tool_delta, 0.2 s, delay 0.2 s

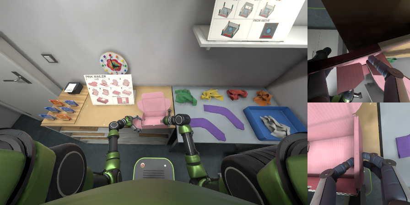R 109 795 338, 1 94 34, 100 -1 -2, 13, tips 0 -16 144, 12 14 146, -12 15 145. L -114 862 349, 81 58 7, -1 -11 99, 77, tips 0 32 146, 12 -72 147, -12 -52 146. Base. Camera 1686, 0 83 55, 100 0 0

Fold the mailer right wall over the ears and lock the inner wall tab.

R500500500500500500487t500517493i500487495m500486495 L501498502501500499481t500482499i500500500m500502500
